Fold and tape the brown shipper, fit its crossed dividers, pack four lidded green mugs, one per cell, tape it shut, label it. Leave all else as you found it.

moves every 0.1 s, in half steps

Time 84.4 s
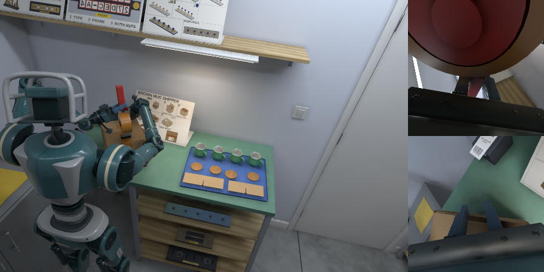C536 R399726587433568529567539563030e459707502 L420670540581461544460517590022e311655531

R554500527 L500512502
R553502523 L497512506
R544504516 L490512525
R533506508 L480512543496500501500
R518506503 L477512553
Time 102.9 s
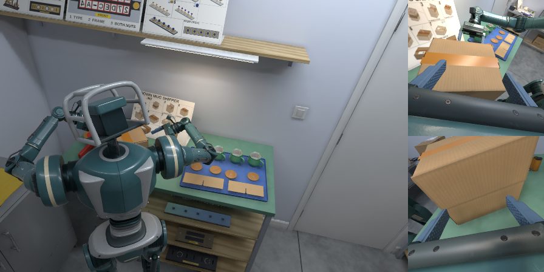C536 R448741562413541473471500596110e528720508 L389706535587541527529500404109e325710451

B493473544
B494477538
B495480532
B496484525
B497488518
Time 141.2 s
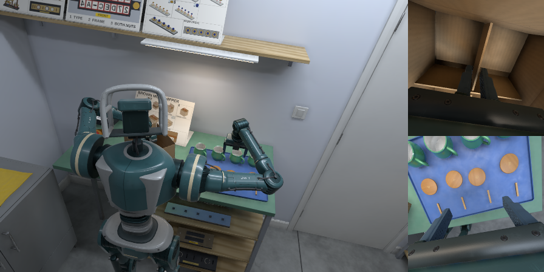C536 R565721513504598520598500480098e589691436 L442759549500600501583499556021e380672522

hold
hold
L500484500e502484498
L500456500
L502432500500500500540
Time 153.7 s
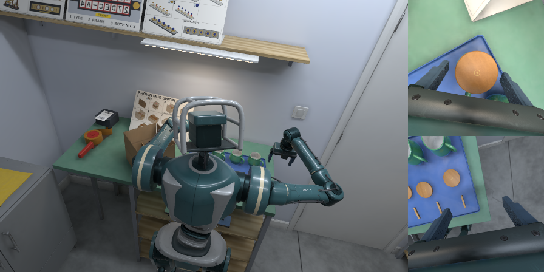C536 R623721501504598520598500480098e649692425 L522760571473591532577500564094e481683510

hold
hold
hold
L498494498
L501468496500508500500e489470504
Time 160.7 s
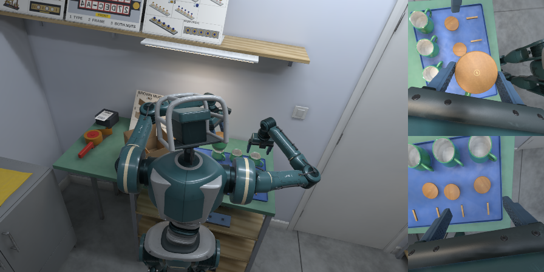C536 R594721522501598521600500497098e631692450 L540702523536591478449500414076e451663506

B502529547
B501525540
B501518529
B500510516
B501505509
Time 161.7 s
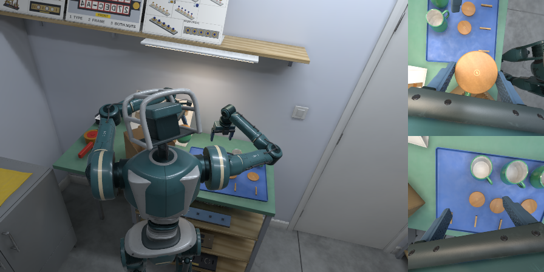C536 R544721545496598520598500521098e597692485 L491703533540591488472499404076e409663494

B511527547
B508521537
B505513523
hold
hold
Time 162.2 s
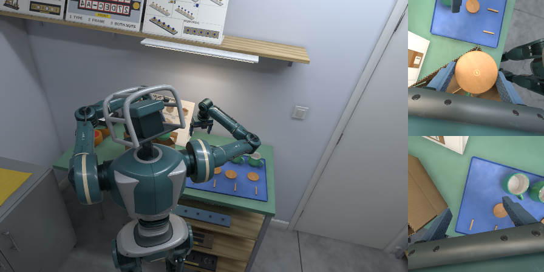C536 R518721553494598520595500532098e579692499 L467702535542590492483500402076e391663487

hold
hold
hold
hold
hold
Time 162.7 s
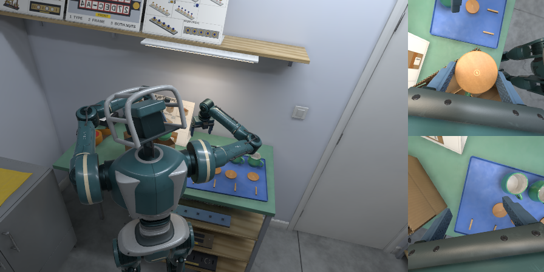C536 R519721553493598520595500532098e579692499 L468702535541591492482500402076e392663488

hold
hold
R525532482504488503494 L500534500
R550566466505474505500 L502572500
R564580456507468505500 L504592499
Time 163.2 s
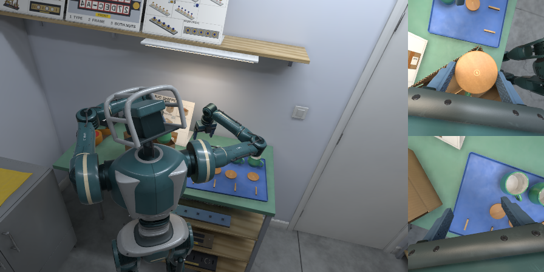C536 R524728550490597521592501540092e586688490 L468710535541591492483499402076e391667488

R564578458507470505500 L502594498e493544505
R562576458507470505500 L498600500e495542503
R560578457507468505500 L496600499
R560578457507468505500 L498592500
R559572461507472505500 L500582500
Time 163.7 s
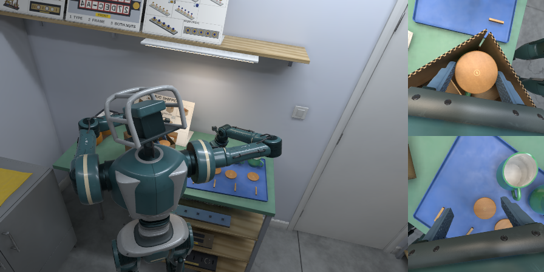C536 R541749539480595523576501565092e594670470 L468736535542591492482500402076e390680489

R543550473505480505500 L500576500
R521526485504490503500 L500574500e506536499
R507510495502496500500 L500568500e508530499
L500560498e508528499
L500546498
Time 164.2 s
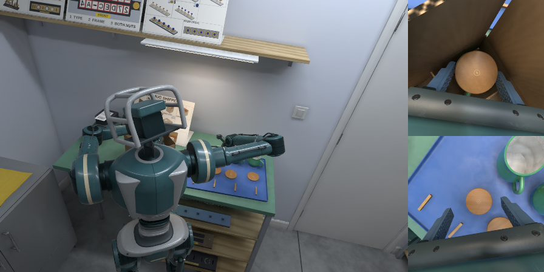C536 R547756535475594524570500572092e594666466 L469755535542591492482499402076e392690489

L500532500502500500510
L498516500502500500507
hold
hold
L500496500
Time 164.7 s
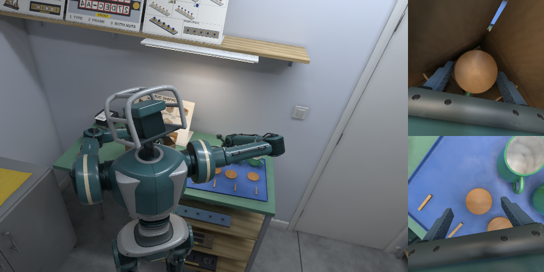C536 R547756535475594524570500572092e594667466 L468760535541591493482500402083e392693489

L500468502
L500438502
L500418500
L500408498498500500500e490448500
L500398500498498500500e492438499
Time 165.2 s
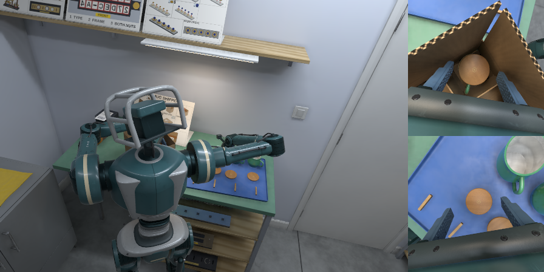C536 R547756535475594524570500572092e594667466 L468744535542591493483500402083e390684489

L496394499498492500500
L479398494491478503500
L458408487485462504500
L431432478483454503500e434448469
L410458468483452503500e418458458
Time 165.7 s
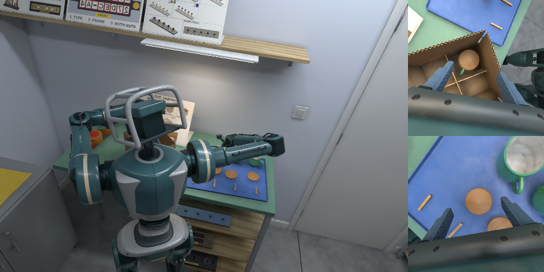C536 R547756535475594524570500572092e594667467 L460719532541591496507492401083e381669485

L396476466483452505500e410470446
L394482466485450506500e413476440
L394486466487450506500e418480435
L394486466487452506500e425480430
L392486465489452506500e432480425
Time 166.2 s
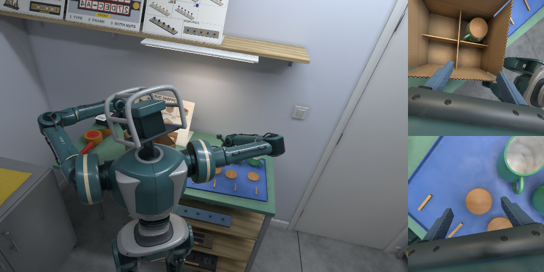C536 R547756535475594524570500572092e594666467 L433713523538593503551482416083e358662469

L392488465490450509500e438482423
L392492465490450509500e444486422
L392496465490452509500e449494420
L390504465492452509500e455500421
L392512467494450509500e459506420
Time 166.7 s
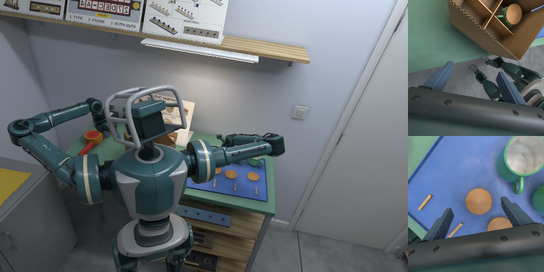C536 R547756535475594524570500572092e594666467 L404711514528595511584482448083e344660447

L392516465496450511500e465510421
L392520465496452511500e470514424
L392520465496452511500
L392520465498450512500
L392520467500450512500
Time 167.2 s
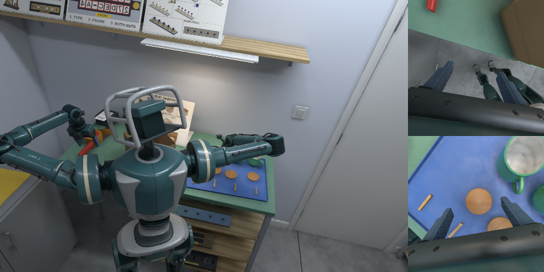C536 R547756535475594524570500572092e594666467 L375716504512598518599490492083e336664427

L390520465500452512500
L390518465500452514500
L398518466502454514500e495520444
L437512479500470510500
L477504494
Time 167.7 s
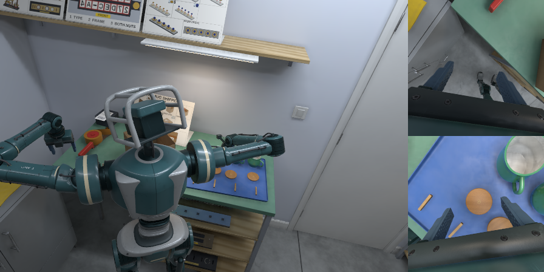C536 R547756535475594524570500572092e594666467 L350721496494598520595500531083e334670412

hold
hold
R502528502500502500500
R501558504500504500500
R501572504500506500500 L502500500
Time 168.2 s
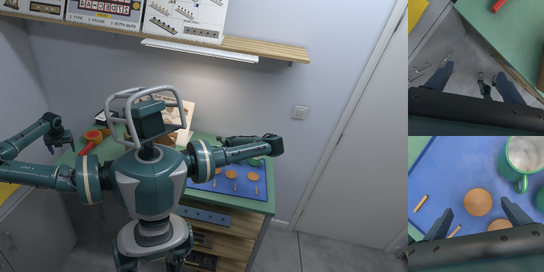C536 R547762536476594524571500571092e594669469 L349721496493598520595500532083e334670412

R501566504500506500500
R502550500
R500534498
R500518500
hold
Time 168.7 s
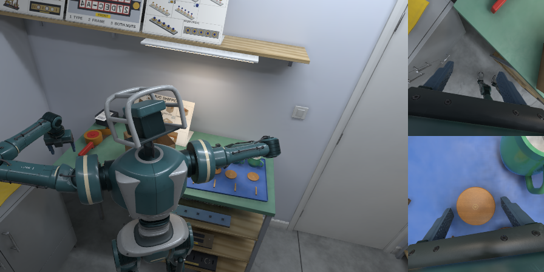C536 R547774536476594525572500569092e593675474 L350721496493598519595500532083e334670412

hold
R500498500500500500472
hold
hold
hold
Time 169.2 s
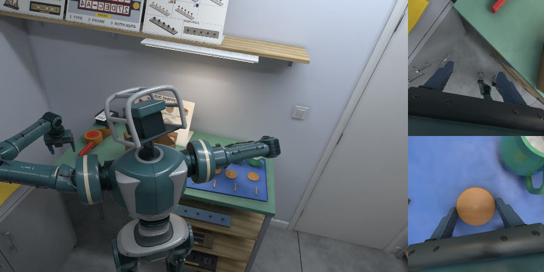C536 R547773536476594525572500569072e593675474 L350721496493598519595500532083e334670412

R500500500
hold
R500494500500500500492
R501462508502500502500
R502428523504500503500
R504410545507500505500
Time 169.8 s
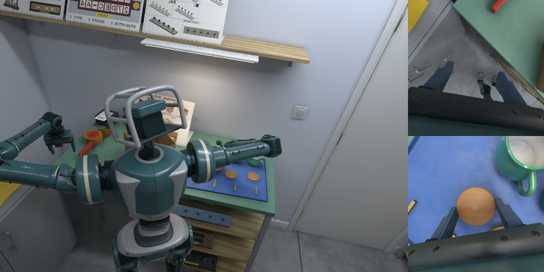C536 R548766538475593526573500569071e594672471 L350721496493598519595500532083e334670412

R505410568509500508500
R508422585510500510500
R508438595510500510500
R510466607510500510500
R510490605509500510500
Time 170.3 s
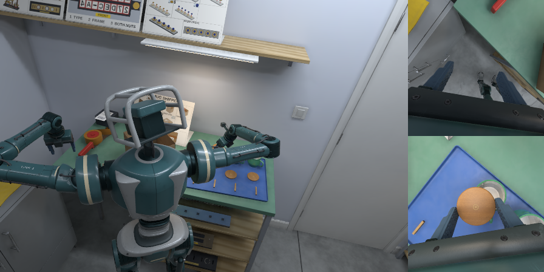C536 R550748561468588534572500569071e593677475 L350721496493598520595500532083e334670412

R507502568
R504502525504502501500
hold
R500500498
R500504498
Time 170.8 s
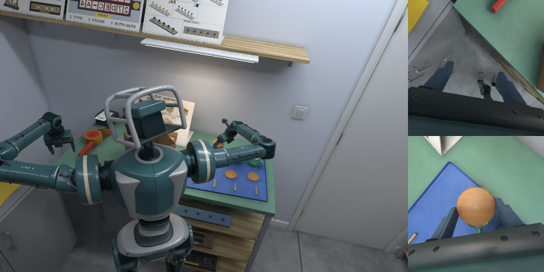C536 R551748569466587537573500569071e591682480 L349721496493598520595500532083e334670412

R504518490
R507530481
R507532483
R506526491
R507516495498500500500
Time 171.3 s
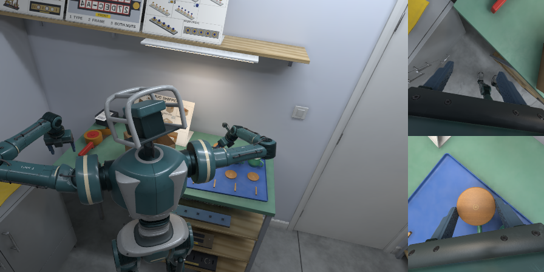C536 R552754566466587537573500569071e592681479 L350721496493598519595500532083e334670412

R505508495496500497500
R503506496491500490500
R500506498486500485500
R500506502484500485500
R500506502486500487500
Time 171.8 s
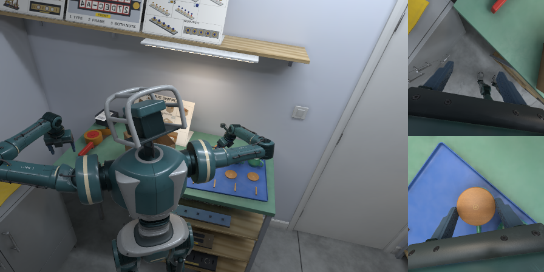C536 R552756566473592528573500569071e591685482 L349721496493598519595500532083e334670412

R500504502491500492500
R500504502496500497529
hold
hold
hold
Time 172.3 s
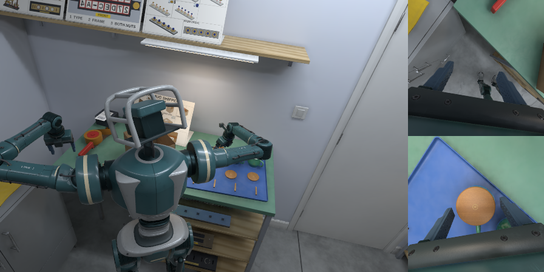C536 R552757566477594525573500569093e589687484 L350721496493598519595500532083e334670412

hold
hold
hold
R500506500504500503500
R500512500507498505500
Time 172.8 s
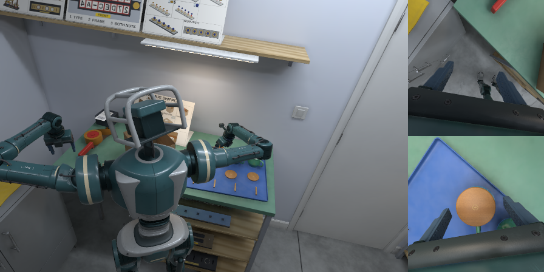C536 R552757566475593526573500569100e590687484 L349721496493598519595500532083e334670412

R500516500509498508500
R500514500509500510500
R500508500
hold
hold
R500500500500500500464
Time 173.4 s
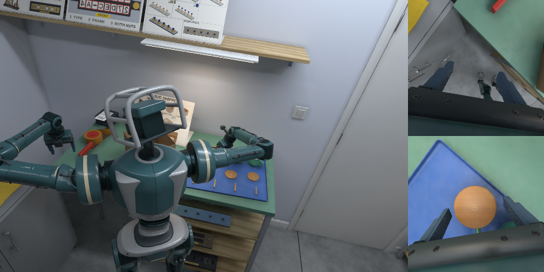C536 R552760566471591530572500569100e590686482 L349721496493598519595500532083e334670412

hold
hold
hold
hold
hold
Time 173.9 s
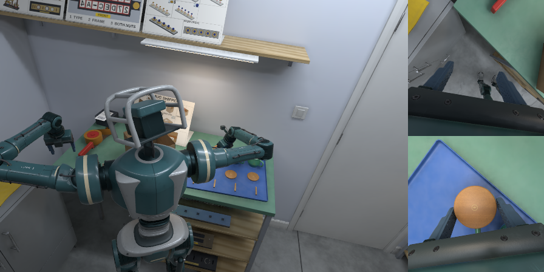C536 R552760566471591530572500569076e590686482 L350721496493598519595500532083e334670412

R498480500500498500500
R492444501
R474416500502494500500
R446408493502490500500
R427412490500486500500
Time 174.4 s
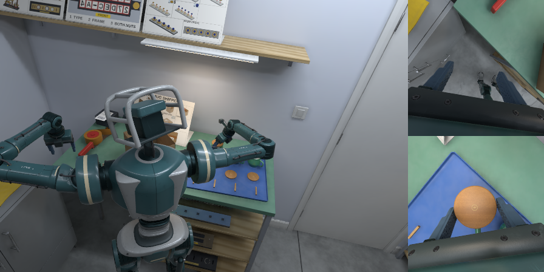C536 R547746565470591529569500572076e591683481 L350721496493598519595500532083e334670412

R419418488500486500500
R415422489500486500500
R413422489500486500500e484516536
R413422489502486502500
R415422488502486502500
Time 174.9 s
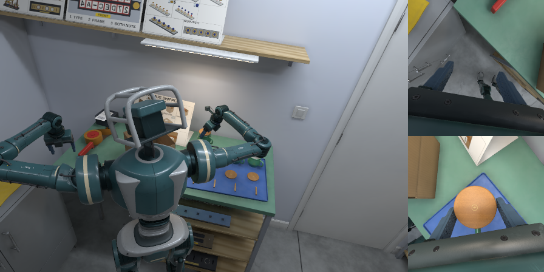C536 R524725562466591525559500580076e587686489 L350721496493598519595500532083e334670412

R415424488500486500500
R415422488500486500500
R413422489500486500500
R413424487500486500500
R411430487500486502500e434490566
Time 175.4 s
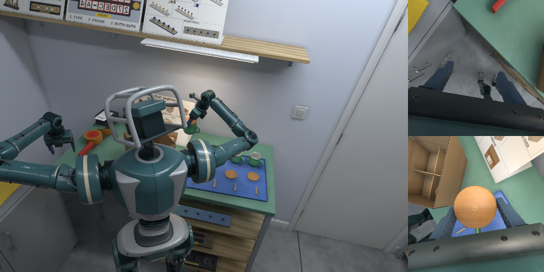C536 R502704559464591520549500587076e573689506 L350721496493598519595500532083e334670412

R405440486502486502500e431484561
R397458486502486500500e425484558
R391480485500486500500
R387498485500486502500
R387510483500486502500
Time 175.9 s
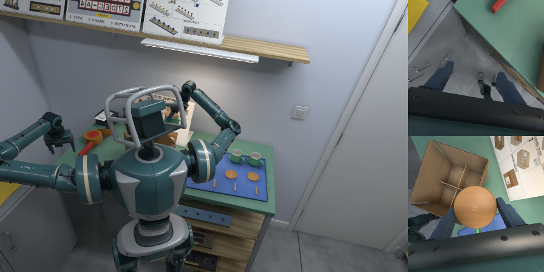C536 R474696555461591515537500593076e553687521 L349721496493598519595500532083e334670412

R387514483500486500500
R388514481500486500500
R387514483502486502500
R389514483502486502500
R389514483500486500500
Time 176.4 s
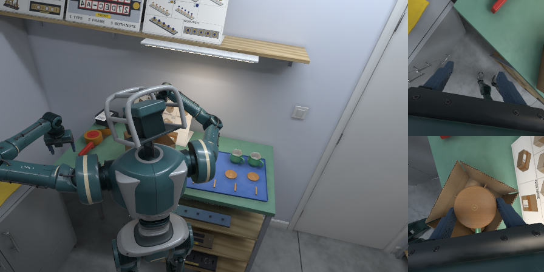C536 R444700550459591510525500597076e530688528 L349721496493598519595500532083e334670412

R387514483500486500500
R413510487502488502500
R459504493
Re500496500
R504498501
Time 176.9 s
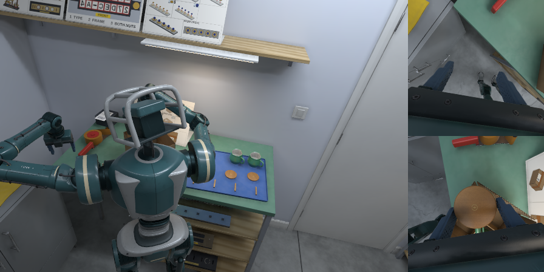C536 R427703547458591507517500599076e515687528 L349721496493598519595500532083e334670412

hold
hold
R502534502
R505570505500502500500
R506592503
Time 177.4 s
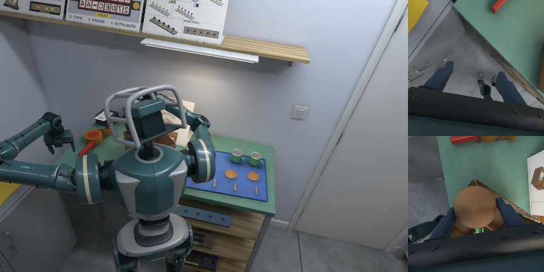C536 R427710548458591508518500598076e517691528 L349721496493598519595500532083e334670412

R502594500
R500600498
R500600498
R500592498e512540490
R500582500e510534490
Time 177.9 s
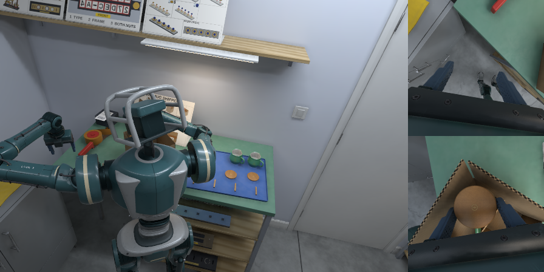C536 R427736548458591508518500598076e521704525 L350721496493598519595500532083e334670412

R502576500e506532489
R502572498e504532489
R502568498e502530488
R500562500e500526490
R500546500
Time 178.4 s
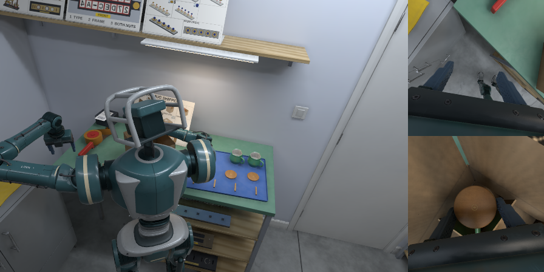C536 R427755548458591508518500598076e522712522 L350721496493598519595500532083e334670412

R500530498500500500510
R500514498500500500508
hold
hold
R500496500
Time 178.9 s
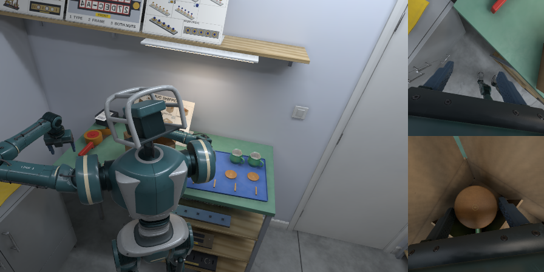C536 R427759548458591508518500598084e522714521 L350721496493598519595500532083e334670412

R500468500
R500436502500500500508
R500416502
R500408500
R502398500
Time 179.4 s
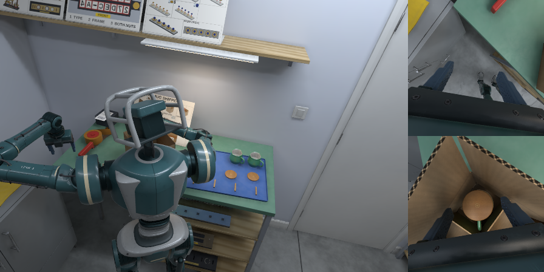C536 R427743548458591508518500598092e521707524 L350721496493598519595500532083e334670412

R506392501
R524396502e512446514
R540410503
R534444504
hold
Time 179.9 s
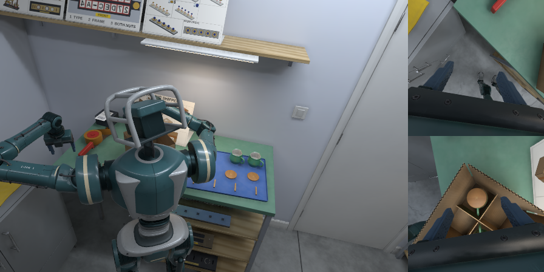C536 R434719548458590508518500598092e525696527 L350721496493598519595500532083e334670412

hold
hold
hold
hold
R544486503
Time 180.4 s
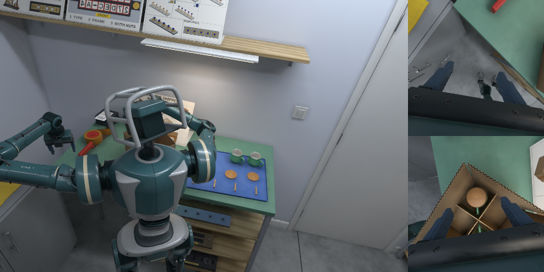C536 R434719548458591508518500598092e524696527 L350721496493598519595500532083e334670412

R588474507
R614472511
R614476509
R612478509
R610480509
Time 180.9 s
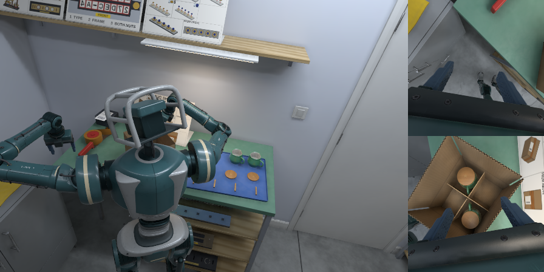C536 R460713551458590508518499598092e547695522 L350721496493598519595500532083e334670412

R612480509
R612480509
R612480509498506498500e577480454
R612484507498512498500e576478448
R611494501498518498500e575478440
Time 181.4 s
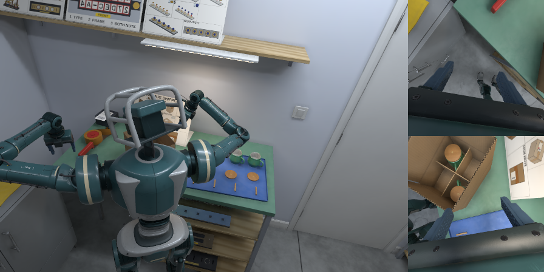C536 R490707553459591509522500598092e568691510 L349721496493598519595500532083e334670412

R611512493496524497500
R604532483498528498500
R598550474498528498500
R591560469498528498500
R587562466496528497500
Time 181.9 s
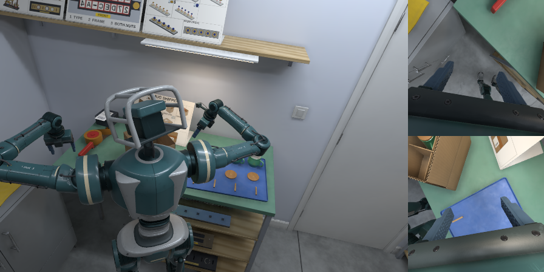C536 R517717549464592518545501589092e588684487 L350721496493598520595500532083e334670412

R587564464496526497500
R589564464499526496500
R589564464499528496500
R587564464498528498500
R587564464498528498500
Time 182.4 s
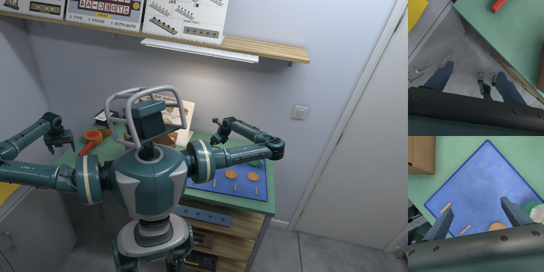C536 R540734539471593524566501575092e595669464 L349721496493598519595500532083e334670412

R587564464498526498500
R587564464496526497500
R589564464496528497500e497482467
R589564464498528498500
R583560467498526498500
